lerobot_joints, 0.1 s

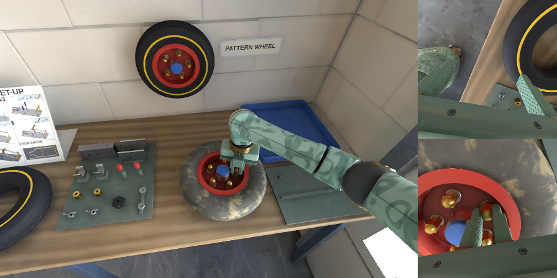R joints 50 25 -61 80 86 -110 102, 482 -163 102, 0 0 -100, -37 -93 0, 17. L joints 92 93 -110 99 -117 83 82, 317 553 201, -1 0 -100, 98 18 -1, 96. Torso joints 458. Base. Head -9 47. Camera 110 -12 675, 67 -10 -73, -15 -99 0
{"right_j1.pos": 49.5, "right_j2.pos": 24.8, "right_j3.pos": -60.6, "right_j4.pos": 80.0, "right_j5.pos": 86.0, "right_j6.pos": -109.6, "right_j7.pos": 101.9, "right_grip.pos": 15, "left_j1.pos": 92.2, "left_j2.pos": 93.1, "left_j3.pos": -109.9, "left_j4.pos": 98.9, "left_j5.pos": -117.1, "left_j6.pos": 83.3, "left_j7.pos": 82.5, "left_grip.pos": 87, "t1.pos": 458.2, "forward.pos": 0.0, "left.pos": 0.0, "turn_left.pos": 0.0, "pan.pos": -8.6, "tilt.pos": 47.1}

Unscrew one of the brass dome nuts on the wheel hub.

{"right_j1.pos": 49.3, "right_j2.pos": 24.8, "right_j3.pos": -60.2, "right_j4.pos": 80.2, "right_j5.pos": 85.8, "right_j6.pos": -109.7, "right_j7.pos": 72.8, "right_grip.pos": 10, "left_j1.pos": 92.2, "left_j2.pos": 93.1, "left_j3.pos": -109.9, "left_j4.pos": 98.9, "left_j5.pos": -117.1, "left_j6.pos": 83.3, "left_j7.pos": 82.5, "left_grip.pos": 87, "t1.pos": 458.4, "forward.pos": 0.1, "left.pos": -0.1, "turn_left.pos": 0.0, "pan.pos": -8.8, "tilt.pos": 47.0}
